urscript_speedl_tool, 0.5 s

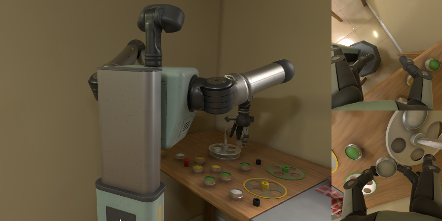R 404 468 1374, -1 100 0, -15 0 99, 44, tips 0 -32 145, 23 87 141, 0 29 146, -23 79 145. L -118 456 1309, -50 87 3, 7 1 100, 59, tips 0 40 145, 23 -101 131, 0 -38 147, -23 -102 129. Base. Camera 582, 0 22 98, 100 -1 0

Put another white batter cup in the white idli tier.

speedl(in_tool([0.011, 0.180, 0.023, 0.01, 0.00, -0.04]), a=5) # right
rq_move(196) # right
set_thumb([0.000, 0.000, 0.000]) # right
set_index([0.000, 0.000, 0.000]) # right
set_middle([0.000, 0.000, 0.000]) # right
set_ring([0.000, -0.003, 0.002]) # right
speedl(in_tool([0.001, 0.000, 0.001, 0.00, 0.00, 0.00]), a=5) # left
rq_move(134) # left
set_thumb([0.000, 0.000, 0.000]) # left
set_index([0.000, 0.000, 0.000]) # left
set_middle([0.000, 0.000, 0.000]) # left
set_ring([0.000, 0.000, 0.000]) # left
set_base([0.000, 0.000, 0.000])
